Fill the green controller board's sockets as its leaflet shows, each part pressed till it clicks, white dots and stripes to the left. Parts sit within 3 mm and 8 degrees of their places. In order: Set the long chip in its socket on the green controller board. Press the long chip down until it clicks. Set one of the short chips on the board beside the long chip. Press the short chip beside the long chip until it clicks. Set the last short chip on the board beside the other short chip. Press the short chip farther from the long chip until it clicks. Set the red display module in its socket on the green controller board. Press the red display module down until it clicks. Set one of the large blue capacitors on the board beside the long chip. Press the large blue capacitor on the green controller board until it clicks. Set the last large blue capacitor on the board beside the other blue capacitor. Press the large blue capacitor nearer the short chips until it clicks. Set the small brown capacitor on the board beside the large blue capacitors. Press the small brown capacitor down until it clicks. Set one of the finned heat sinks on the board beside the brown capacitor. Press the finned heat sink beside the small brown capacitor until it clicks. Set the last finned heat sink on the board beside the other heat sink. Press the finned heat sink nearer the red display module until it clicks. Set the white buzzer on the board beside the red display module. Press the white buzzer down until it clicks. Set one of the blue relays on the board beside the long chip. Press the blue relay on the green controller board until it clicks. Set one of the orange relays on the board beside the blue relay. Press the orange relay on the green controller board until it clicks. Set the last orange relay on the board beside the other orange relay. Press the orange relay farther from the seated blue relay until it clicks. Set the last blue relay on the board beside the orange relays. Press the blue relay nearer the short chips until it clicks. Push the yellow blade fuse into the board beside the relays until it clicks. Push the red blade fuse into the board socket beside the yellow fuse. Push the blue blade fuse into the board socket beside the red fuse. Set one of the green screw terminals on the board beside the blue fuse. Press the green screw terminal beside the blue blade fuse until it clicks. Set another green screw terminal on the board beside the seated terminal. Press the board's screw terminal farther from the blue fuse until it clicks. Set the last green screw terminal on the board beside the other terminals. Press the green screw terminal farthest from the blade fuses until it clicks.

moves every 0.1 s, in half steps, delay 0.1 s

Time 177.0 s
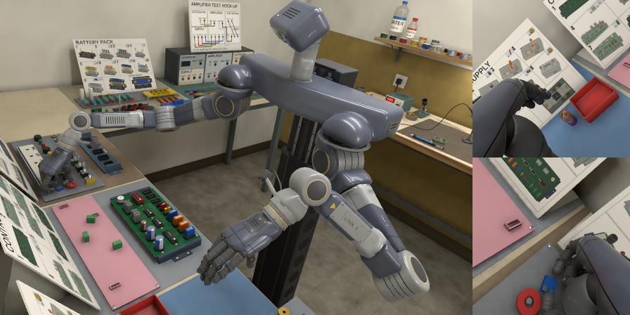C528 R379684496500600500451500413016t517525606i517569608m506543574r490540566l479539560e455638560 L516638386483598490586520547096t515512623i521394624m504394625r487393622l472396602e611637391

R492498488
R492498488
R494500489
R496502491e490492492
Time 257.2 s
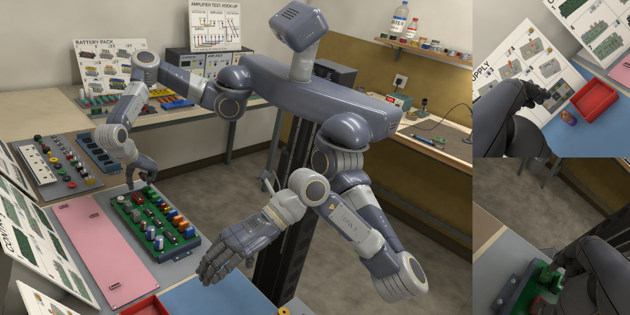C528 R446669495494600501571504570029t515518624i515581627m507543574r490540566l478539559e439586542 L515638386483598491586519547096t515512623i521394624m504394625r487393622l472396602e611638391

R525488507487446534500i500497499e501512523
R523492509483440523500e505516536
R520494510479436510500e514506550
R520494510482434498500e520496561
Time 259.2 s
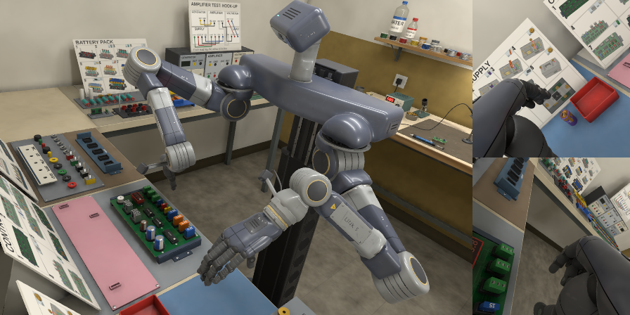C528 R470663497510596526457480588028t515517624i515577625m507543574r490540566l478539559e443577511 L516638386483598490586520547096t515512623i521394624m504394625r487393622l472396602e611638391

hold
hold
R502502502
hold
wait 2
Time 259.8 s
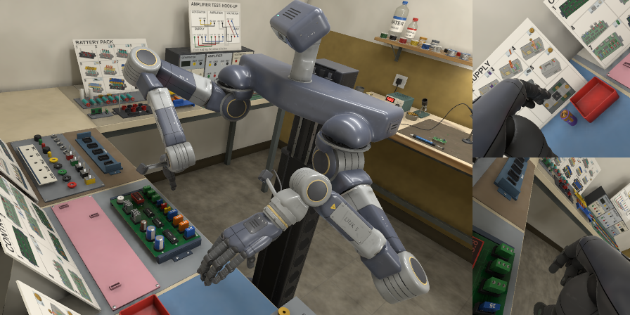C528 R470663497510596526457480588028t515517624i515577625m507543574r490540566l478539559e443577511 L516638386483598490586520547096t515512623i521394624m504394625r487393622l472396602e611638391

hold
hold
hold
hold
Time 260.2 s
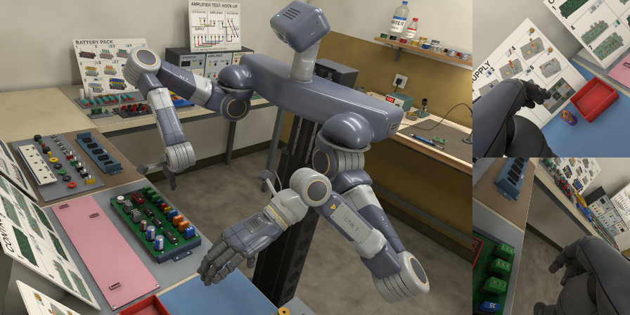C528 R470663497510596526457480588028t515517624i515577625m507543574r490540566l478539559e443577511 L516638386483598490586520547096t515512623i521394624m504394625r487393622l472396602e611638391

hold
hold
hold
hold
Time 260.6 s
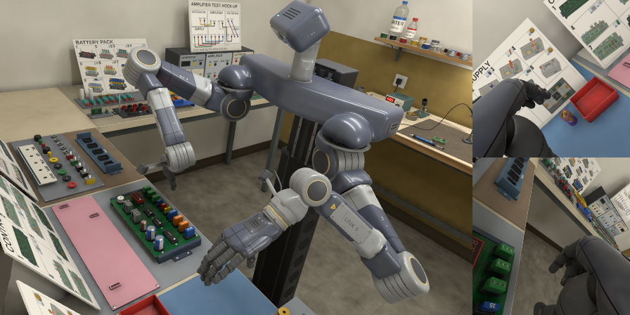C528 R470663497510596526457480588028t515517624i515577625m507543574r490540566l478539559e443577511 L516638386483598490586520547096t515512623i521394624m504394625r487393622l472396602e611638391

done
